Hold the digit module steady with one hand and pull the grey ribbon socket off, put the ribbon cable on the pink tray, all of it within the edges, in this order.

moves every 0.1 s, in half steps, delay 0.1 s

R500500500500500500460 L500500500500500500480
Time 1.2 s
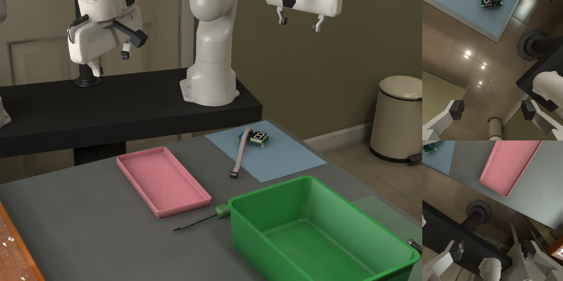C528 R451646601515599503445511417080e354567674 L563644673492599487414500551080e469575748

R504502502500500498460 L498502496500508500500
R512504507498500496460 L497504490500520500500
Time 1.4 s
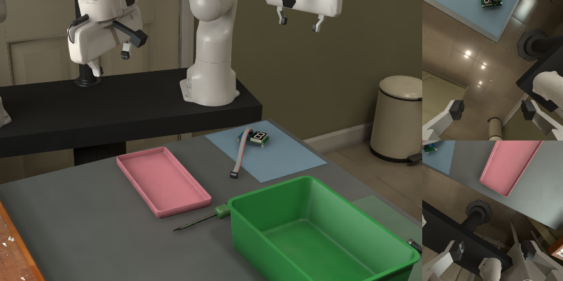C528 R451646601515599503445511417080e354567674 L563644673492599487414500552080e469575748

R521506512496498496500 L495506482500534498500
R531508516494498494460 L492508475498548498500
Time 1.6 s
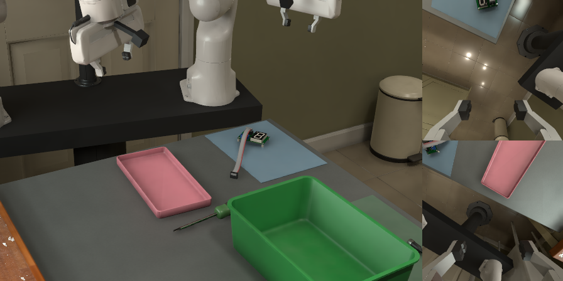C528 R453647602517599502445511417064e354567674 L562645672491599487420500560060e470574748

R541512519493498489466 L488510467498562498500
R548514523493498485500 L487512459496574500500
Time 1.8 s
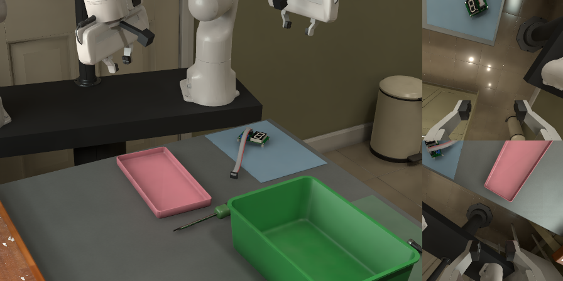C528 R458648604521598499446511416019e355567674 L561646668489599489440502580060e476571749

R552516526491498485500 L485516453494584500500
R554518528491498485500 L485518453494590502500
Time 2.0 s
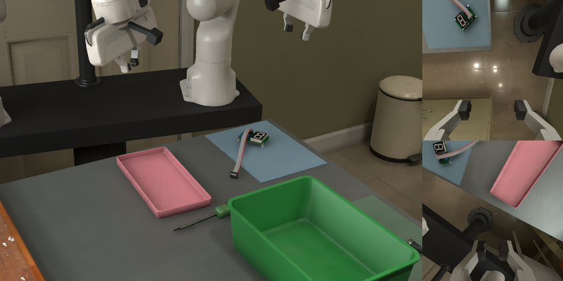C528 R462649606525597498447511416019e356567674 L560647664486599491460503592060e479570749

R558518530491496483500 L483518453492592501500e555484482
R558520528489496483500 L483520451490592503500e554488478
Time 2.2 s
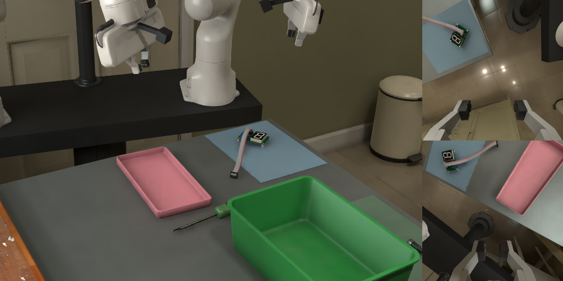C528 R468651610530595494449511415019e358568674 L558649659483598494495505600060e486568748

R556520528489498483500 L481520451488592503500e556490476
R558520528489498483500 L485520453488592505500e556492474
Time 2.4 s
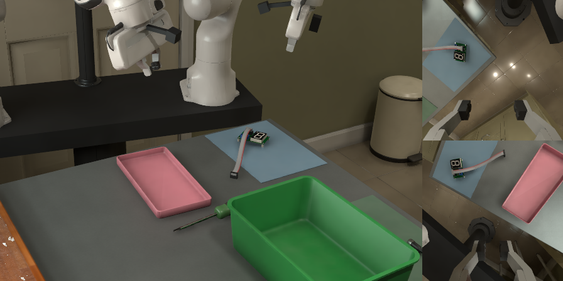C528 R475653613536593491451511414019e360569673 L556651653480598497530509595060e492566745

R556522526489498485500 L483522455485590507500e554496470
R556524526489498485500 L481524453483590509500e550498467
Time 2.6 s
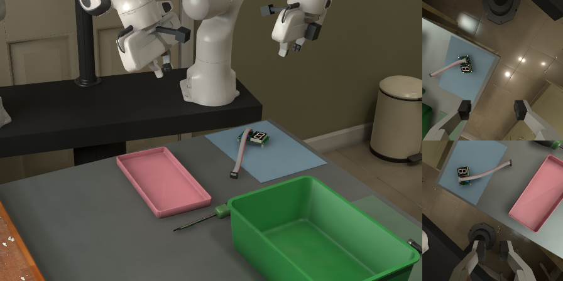C528 R481655616541590488452510413019e363570672 L554654648478597500562514577060e499565743

R558524528489496483500 L483524455483590511500
R558524526489496483500 L483526455481590511500
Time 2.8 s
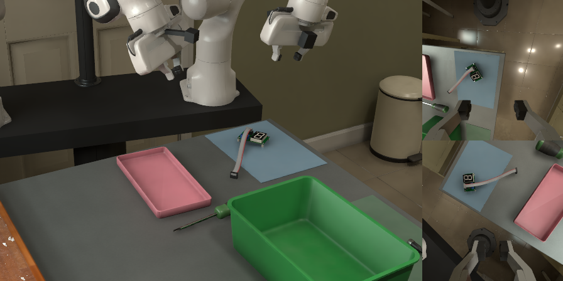C528 R487658619546587485453509412019e367571671 L552656643474597502584521550060e504565739

R556526524489498483500 L483528457479588513500
R556528526489498483500 L483530459479588513500
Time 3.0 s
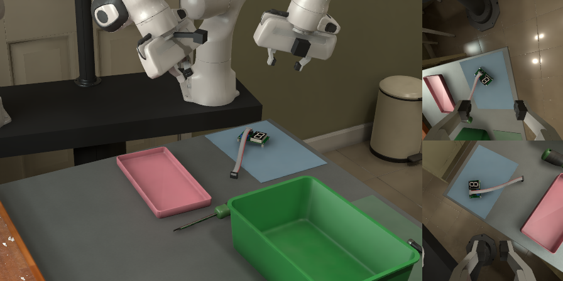C528 R494661621551584482455508411019e371573670 L550659638471596505595528517060e510566735

R554530524489498485500 L483532459477588514500
R555530522489498485500 L483532461475588516500
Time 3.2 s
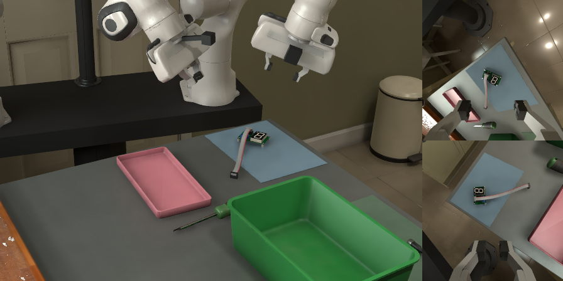C528 R500664624556580479456508411019e376576669 L548663633468595508593533481060e515567730

R555532520489498483500 L485536463475588518500
R553536520489498483500 L482538467475586518500
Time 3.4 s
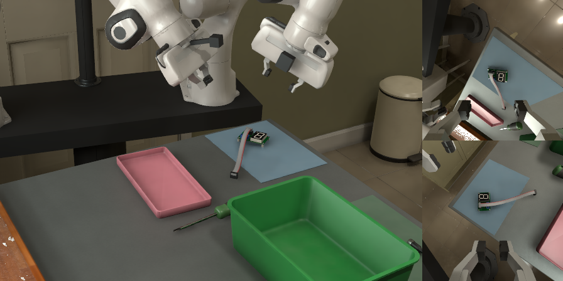C528 R506667627560576476457506410019e382579669 L547666629465593510578535448060e519568726

R551538518489498485500 L482542471473584518500
R549540517487498485500 L484544475471584520500
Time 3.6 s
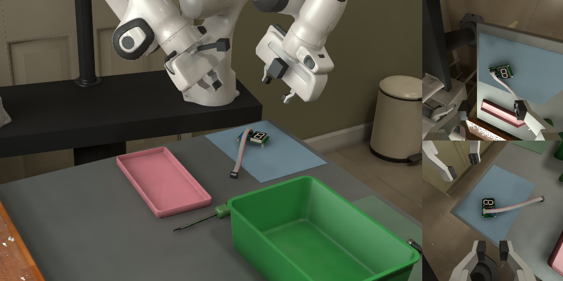C528 R512671629565572474458505410019e388583672 L545671626462592513553533422060e524571721

R547542511487498485500 L484546477468582522500e542524469
R544544507489498485500 L487546485470578522500
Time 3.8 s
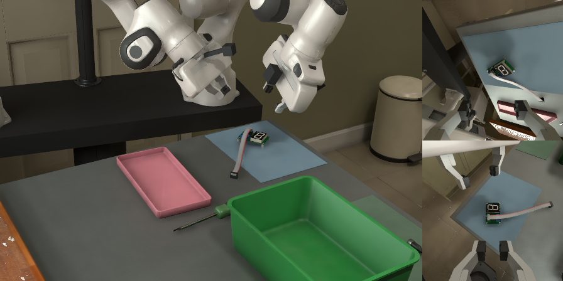C528 R518677631570566471459503409019e398591677 L542677622459590516514524404060e530575715

R534542502489500487500 L491542491473568520500
R524540500491500489500 L490536495477558518500
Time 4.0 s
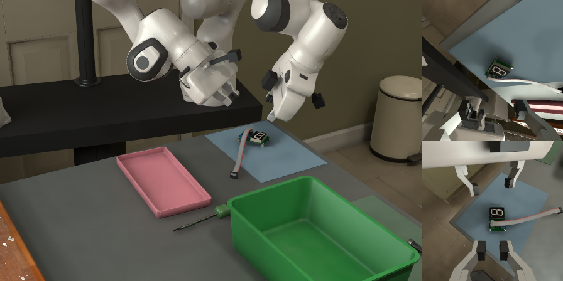C528 R521680631572562470460502409019e401594678 L542681621457589518492516402060e533576714

R518530499493500489500 L494528500481544515500
R510524495495500492500e522532506 L496522500485530509500
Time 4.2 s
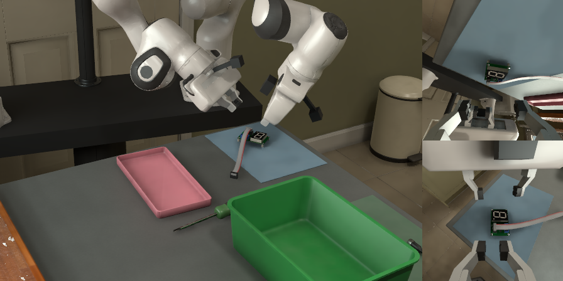C528 R524684632574559468460501408019e406600681 L541684621455587520470506405060e536578711

R504514496496500496500e512518501 L496512500492518505500
R500506496e504508502
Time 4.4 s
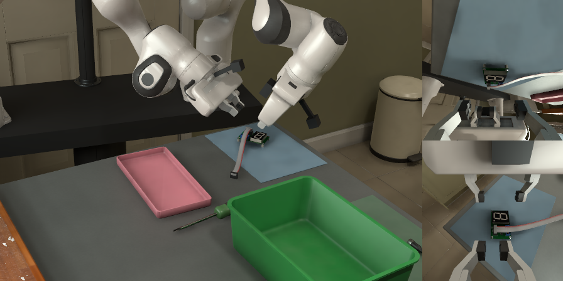C528 R525686632576556467460500408019e408603682 L540686621455587520461501408060e538579711

Re502502502
hold
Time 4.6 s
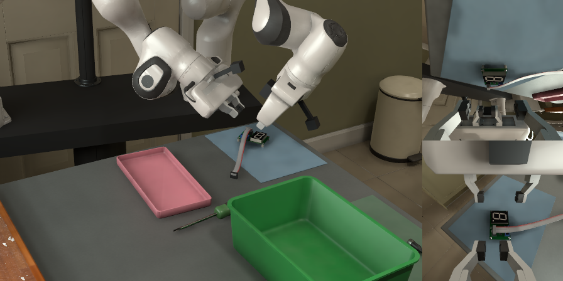C528 R525687631576556467460500408019e409604682 L540687621454587520459500409060e538580710

hold
hold
L498514500
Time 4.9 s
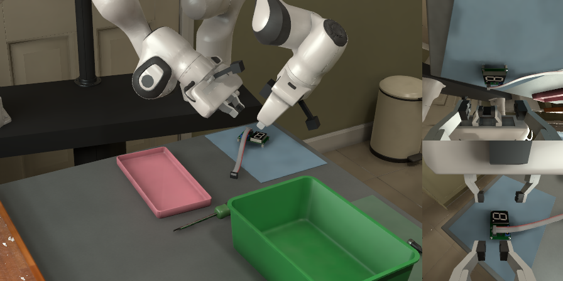C528 R525687631576556467460500408019e409604682 L540687621454587520460500409060e538580710

R500500498 L494530500
R500500496 L492542499
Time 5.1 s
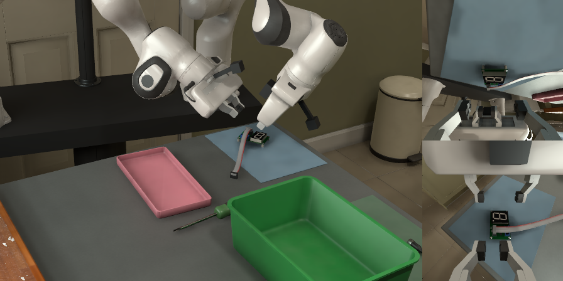C528 R525687631576556467460500408019e409604682 L540687621454587520460500408060e538580710

R500502494 L492544499
L490540503
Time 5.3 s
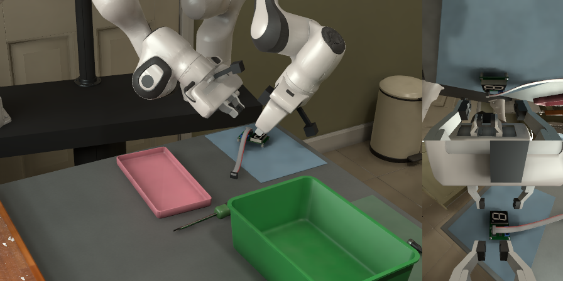C528 R525687631576556467460500408019e409604682 L539692621454587520460500408060e540582708

R502504498 L490534505
R504504500 L490522505
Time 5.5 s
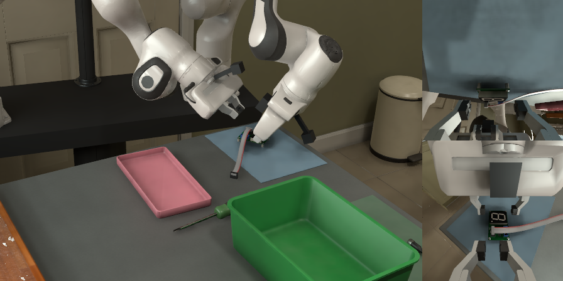C528 R525687630576556467460500408019e409605681 L538697621454586521460500409060e541583707

R506506498 L490514503
R506508496 L488504505
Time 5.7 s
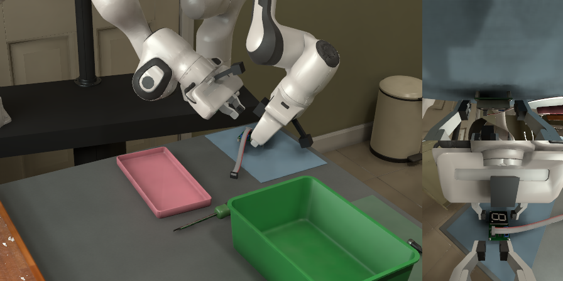C528 R525687630576556467460500408019e409605681 L537700621454586521460500409060e541584706

R510512495 L488500505
R513516493 L490500503
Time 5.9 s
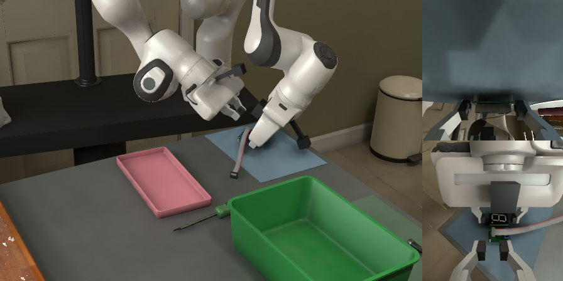C528 R526689630576556467460500408019e410607681 L535700622454587520460500408060e541583706

R517518493 L494502504500500500460
R517518493 L496500502500500500460
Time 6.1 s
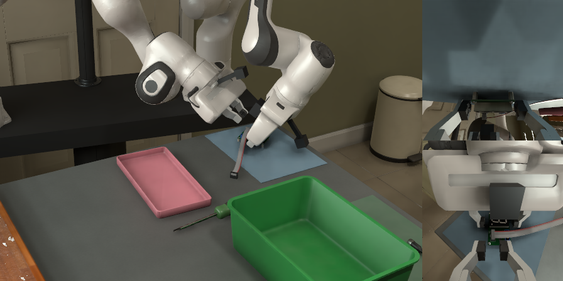C528 R528690629576556467460500408019e411608680 L535700622454587520460500408060e541583706

R515518493 L500500500500500500460
R512516495 L500500500
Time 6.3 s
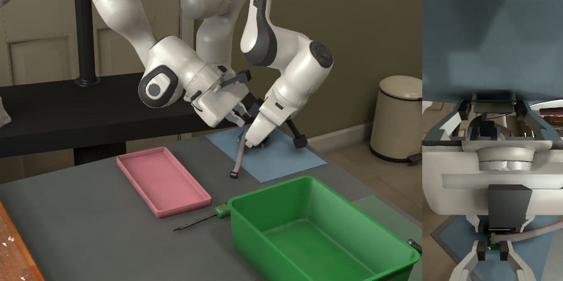C528 R530692628576556467460500408019e412611679 L534700623454587520460500408060e540583706

R510512497 L500500500500500500460
R508508497 L500500500500500500490
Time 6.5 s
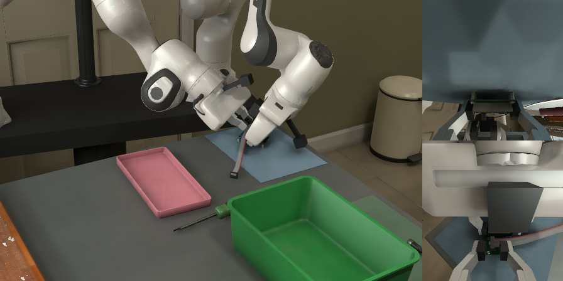C528 R531694628576556467460500408019e413613679 L534700623454587520460500409044e540583706

R504506496 L500500500500500500490
L500500500500500500490
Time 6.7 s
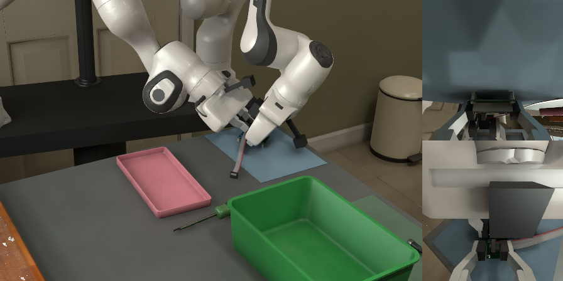C528 R532695627576556467460500408019e414614678 L534700623455587520460500409044e540583706

hold
hold
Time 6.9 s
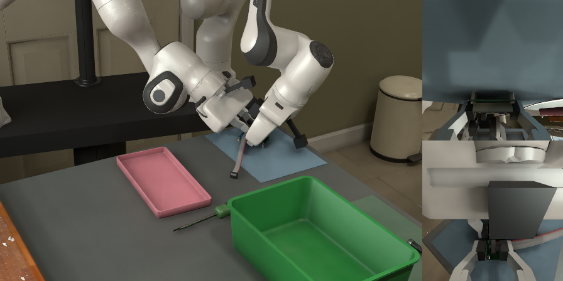C528 R532695627576556467460500408019e414615678 L534700623455587520460500408044e540583706

hold
hold
R500504498500502500481
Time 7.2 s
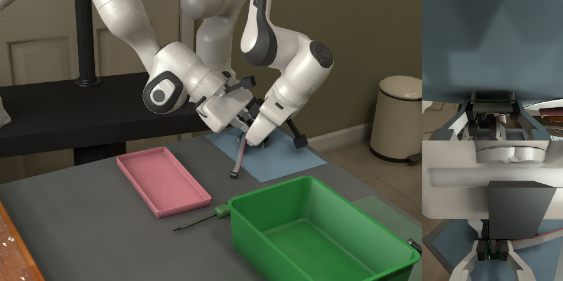C528 R532695627576556467460500408019e414615678 L534700623454587520460500408044e540583706

hold
hold
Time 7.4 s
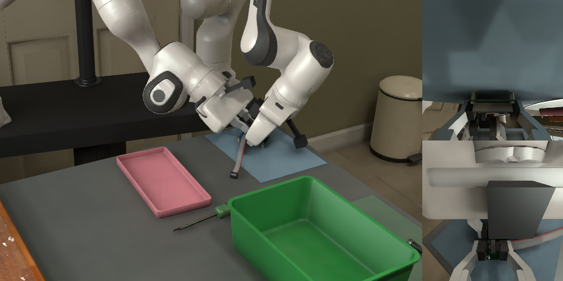C528 R532695627576556466459500409019e414615679 L534700623455587520460500408044e540583706

hold
hold
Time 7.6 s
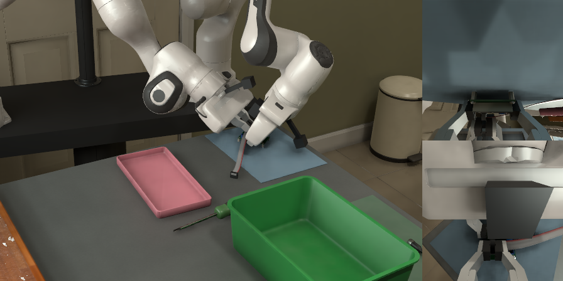C528 R532695627576556466459500409006e414615679 L534700622455587520460500408044e540583706

hold
L498502502
R502502500 L498506500
R502500500 L498510500
R502496500 L498512500
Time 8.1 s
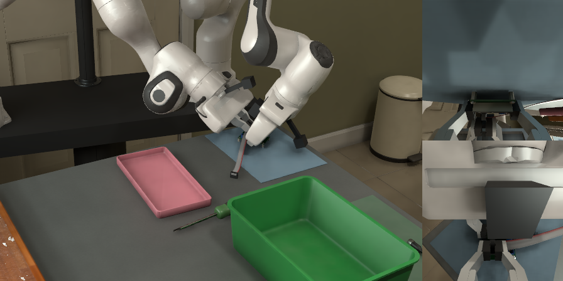C528 R532695627576556466459500409006e414615679 L534700623454587520460500408044e541583706

R502492500 L498514502
R502488500
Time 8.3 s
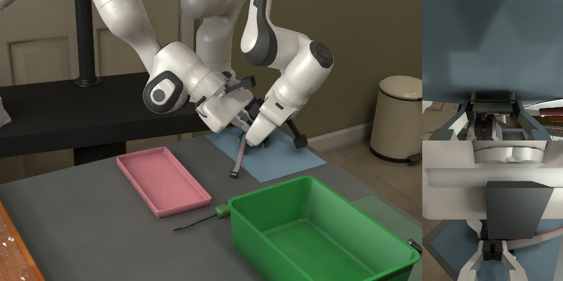C528 R532695627575556466459500409006e414615679 L534700623454587520460500408044e541583706

R502486500 L498516502
R502482500
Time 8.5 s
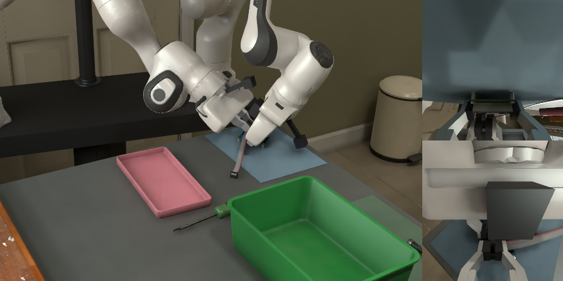C528 R532695627575557466459500409006e414615679 L534700623454587520460500408044e540583706

R500480500
R500478502
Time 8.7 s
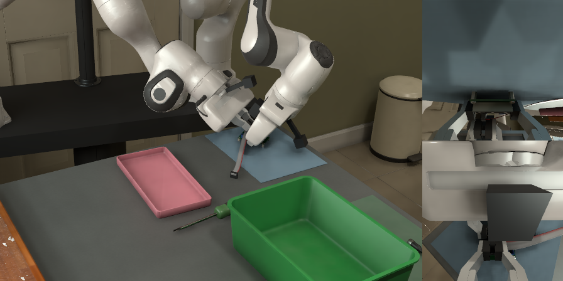C528 R532694627575556466459500409006e414614679 L534700622454587520460500408044e540583706

R500478502
R498480502
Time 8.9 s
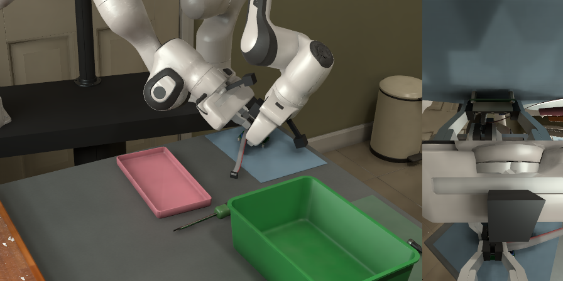C528 R532692627576556466459500409006e413614679 L534700622455587520460500408044e540583706

R498498500
hold
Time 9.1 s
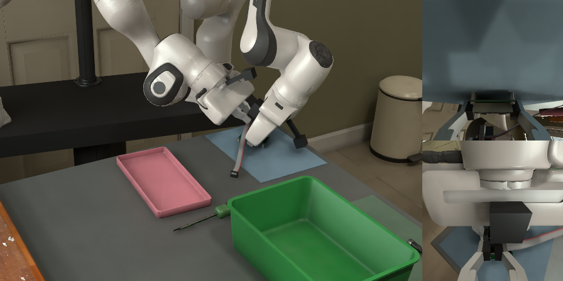C528 R532689627576556466459500409006e412611679 L534700622455587520460500408044e540583706

hold
hold
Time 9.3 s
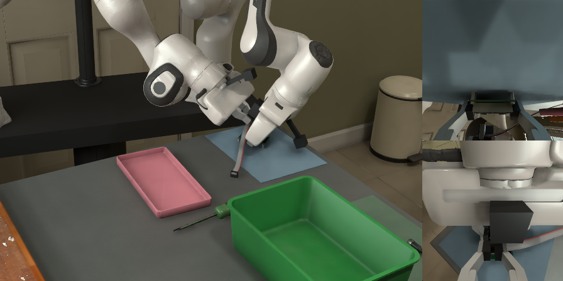C528 R532690627576556466459500409006e412612679 L534700622455587520460500408044e540583706

hold
hold
R500504500
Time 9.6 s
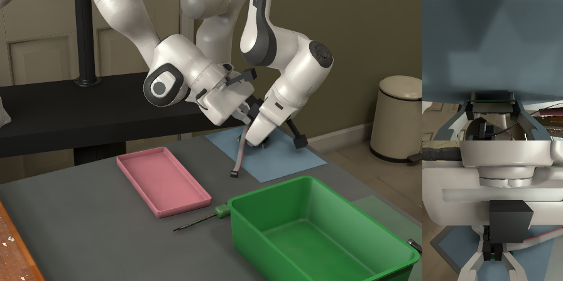C528 R532690627576556466459500409006e413612679 L534700622455587520460500408044e540583706

hold
hold
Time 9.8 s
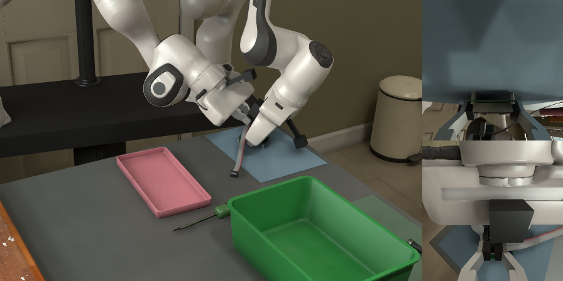C528 R532690627576556466459500409006e413612679 L534700622455587520460500408044e540583706

R500500498
hold
L498514502
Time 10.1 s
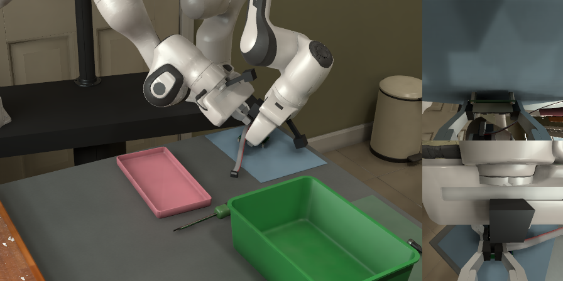C528 R532690627576556466459500409006e413612679 L534700622455587520460500409044e540583706

L498508502
L498504502500500502516
hold
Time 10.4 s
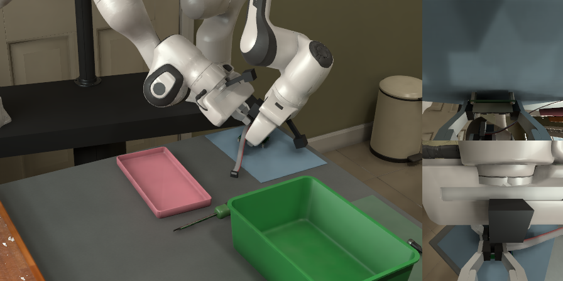C528 R532690627576556466459500409006e413612679 L534700622455587520460500409044e540583706

hold
hold
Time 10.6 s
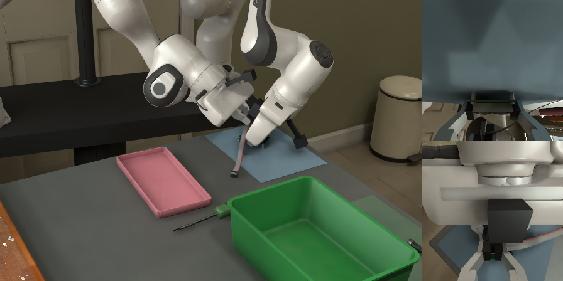C528 R532690627576556466459500409006e413612679 L534700622455587520460500409044e540583706

hold
hold
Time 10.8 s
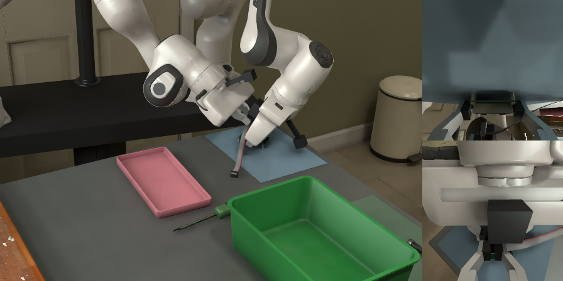C528 R532690627576556466459500409006e413612679 L534701623454587520460500409060e540583706

R498500500 L502498500
R490498499 L512484495
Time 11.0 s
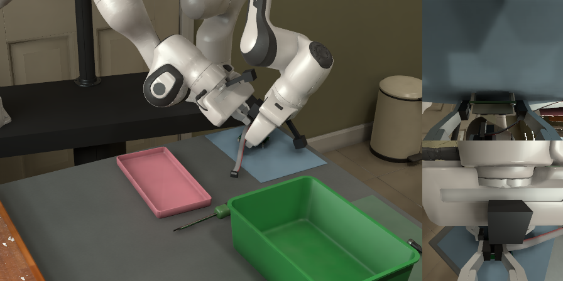C528 R532690627576556466459500409006e413612679 L534701623454587520459500409060e541583706

R482494499 L525466490
R478482496500498500500 L539452487
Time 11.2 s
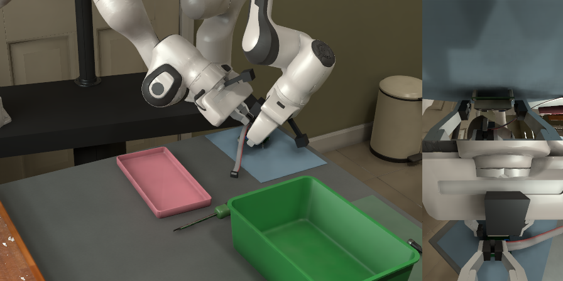C528 R531690627576556466459500409006e412611679 L536698622454587520460500409060e541583707

R478470492 L551444486500500500520
R475456486500498502500 L569436491
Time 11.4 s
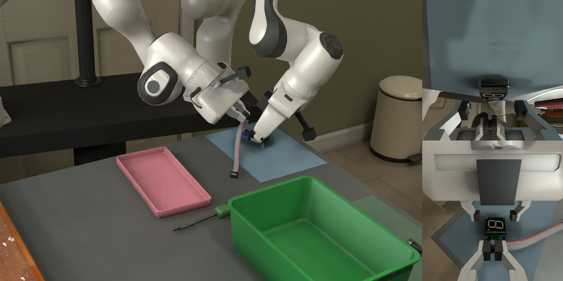C528 R528687626576555467460500408006e411609679 L540693620454587520460500409060e540582708

R475444484 L580432502
R475428478502498504500 L591432516
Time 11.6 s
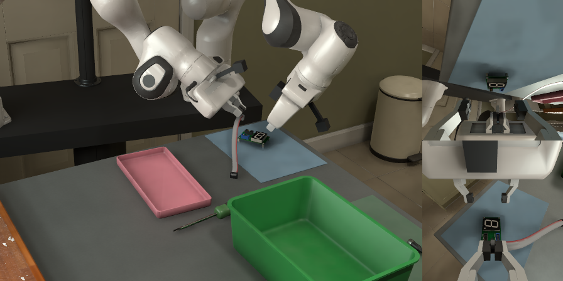C528 R525682625576556467460500408006e408604678 L548685620454587520460500409060e541582709

R476418476 L596436527
R476406468502496504500 L590442532
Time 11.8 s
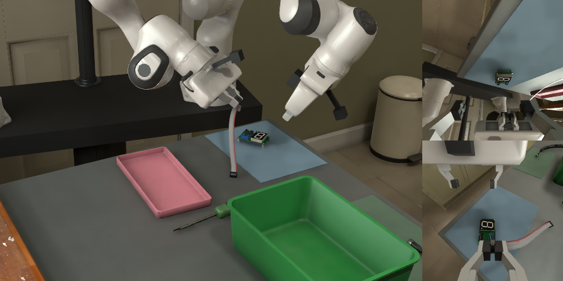C528 R523674622576557467461499408006e404598675 L559678622454587520459500409080e541581712

R478408466502492504500 L576452535
R473416456502490506500 L558466528
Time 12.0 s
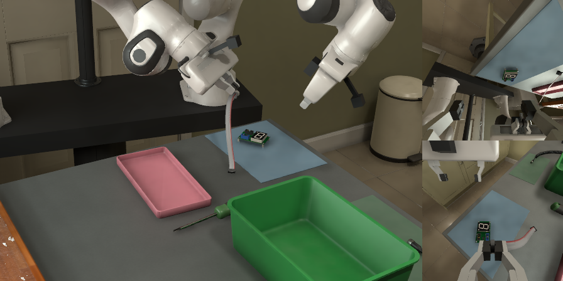C528 R521664619575558469462499407005e398592672 L568672626454587520460499409080e542580714

R467428454502488506500 L545474521
R463442451502488506500e423476422 L525486512
